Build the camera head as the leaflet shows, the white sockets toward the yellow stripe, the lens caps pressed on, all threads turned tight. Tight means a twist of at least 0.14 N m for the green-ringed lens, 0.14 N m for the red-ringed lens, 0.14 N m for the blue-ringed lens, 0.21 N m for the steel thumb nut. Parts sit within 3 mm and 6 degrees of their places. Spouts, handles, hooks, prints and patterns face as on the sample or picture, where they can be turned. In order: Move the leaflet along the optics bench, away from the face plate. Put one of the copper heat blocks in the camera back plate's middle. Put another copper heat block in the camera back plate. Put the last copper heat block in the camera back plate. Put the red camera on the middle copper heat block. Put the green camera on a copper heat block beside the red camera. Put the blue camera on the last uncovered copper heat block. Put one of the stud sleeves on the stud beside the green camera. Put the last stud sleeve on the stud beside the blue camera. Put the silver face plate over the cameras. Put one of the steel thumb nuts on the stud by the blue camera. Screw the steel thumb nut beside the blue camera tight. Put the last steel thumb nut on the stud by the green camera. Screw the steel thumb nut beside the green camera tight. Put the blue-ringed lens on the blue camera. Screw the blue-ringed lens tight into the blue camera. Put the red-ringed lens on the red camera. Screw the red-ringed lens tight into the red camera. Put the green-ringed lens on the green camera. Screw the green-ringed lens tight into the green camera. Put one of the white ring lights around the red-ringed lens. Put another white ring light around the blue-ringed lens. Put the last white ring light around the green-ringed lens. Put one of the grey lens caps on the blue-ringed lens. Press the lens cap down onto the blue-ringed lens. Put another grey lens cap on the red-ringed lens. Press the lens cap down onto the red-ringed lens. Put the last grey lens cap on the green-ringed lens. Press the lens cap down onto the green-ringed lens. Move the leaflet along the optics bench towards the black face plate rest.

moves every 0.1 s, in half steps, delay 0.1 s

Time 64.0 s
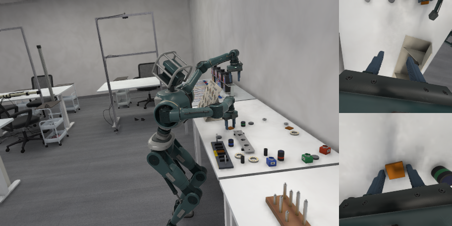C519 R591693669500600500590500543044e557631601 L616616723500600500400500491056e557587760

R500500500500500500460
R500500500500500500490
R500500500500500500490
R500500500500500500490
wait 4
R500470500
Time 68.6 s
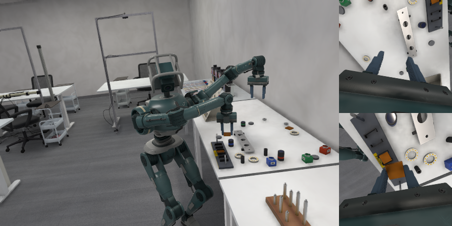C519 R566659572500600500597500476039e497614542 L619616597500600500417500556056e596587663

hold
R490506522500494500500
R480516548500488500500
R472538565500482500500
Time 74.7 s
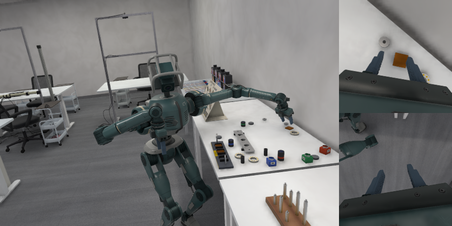C519 R469650515501600500533500405056e397623525 L690682647538590522550500413056e607624676

R435508438498524500500 L502502500
R452508455498518500500
R469510473500512500500 L500500500
R486508486500506500500
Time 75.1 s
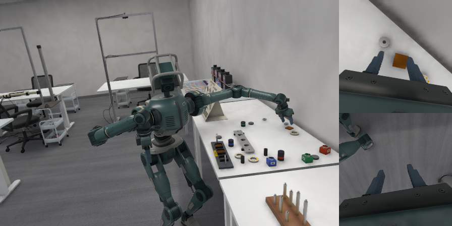C519 R457651503501600500518500402056e391625529 L690683647538590522550500414056e607624676

R493506493498504500500
hold
R500502500
hold
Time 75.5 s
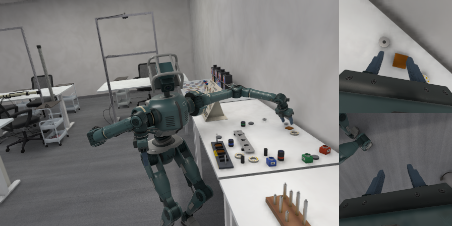C519 R455653501501600500514500401056e390626530 L690683647538590522550500414056e607624676

hold
L504514485500502500500
L509528470500504500500
L508530472500504500500
L504524485500504500500
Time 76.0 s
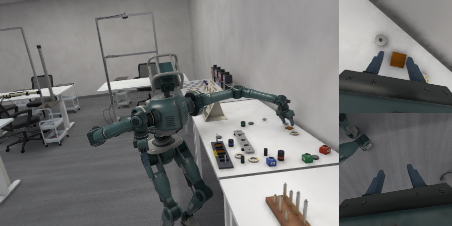C519 R455653501500600500514500401056e390626530 L691686644538590521549500413056e608625673

L501518496
L502512498
hold
hold
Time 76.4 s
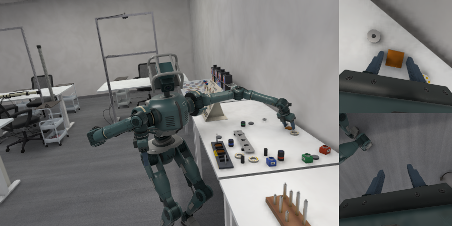C519 R455653501500600500514500401056e390626530 L692690642538590521547500412056e609626671

L500500500500500500460
L500500500500500500460
L500500500500500500460
L500500500500500500460
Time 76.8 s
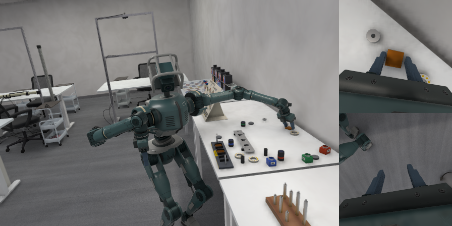C519 R455653501500600500514500401056e390626530 L692690642538590521547500412043e609626670

L500500500500500500460
hold
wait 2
L488480492500506502500
L472464480498512502500
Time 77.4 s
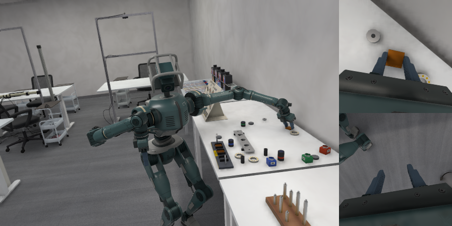C519 R455653501500600500514500401056e390626530 L691690642538590521547500412039e609626670

L447466460499522504500
L424480444499530506500
L414488437499534506500
L412492438499536504500
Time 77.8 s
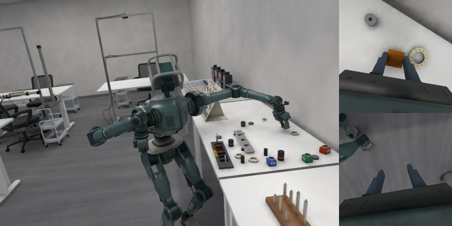C519 R455653501500600500514500401056e390626530 L678684632539591513530501404039e607624679

L414496435499536504500
L414498435499536504500
L412500436498536502500
L412500436498534500500
